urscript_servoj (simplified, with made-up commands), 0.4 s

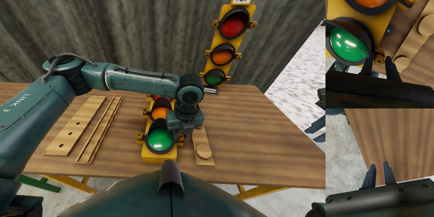R joints 113 95 -96 116 -84 106 -67, 320 -448 1023, 0 0 -100, 100 0 0, 20. L joints 94 7 -93 105 93 -86 -70, 341 -51 948, 1 0 -100, 21 -98 0, 29. Torso joints 376. Base. Head 3 44. Camera 111 4 1308, 72 4 -69, 5 -100 0
right: servoj([1.9670, 1.6523, -1.6736, 2.0263, -1.4645, 1.8461, -1.1770])
right: rq_move(210)
left: servoj([1.6460, 0.1295, -1.6254, 1.8357, 1.6221, -1.5070, -1.2299])
left: rq_move(188)
set_torso([0.376])
set_base([0.000, 0.000, 0.0000])
set_head([0.0529, 0.7663])

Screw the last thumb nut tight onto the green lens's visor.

right: servoj([1.9747, 1.6468, -1.6650, 2.0202, -1.4569, 1.8607, -1.1758])
left: servoj([1.6816, 0.1287, -1.6436, 1.8357, 1.6641, -1.4873, -0.3240])
left: rq_move(185)
set_torso([0.371])
set_base([0.000, 0.000, 0.0001])
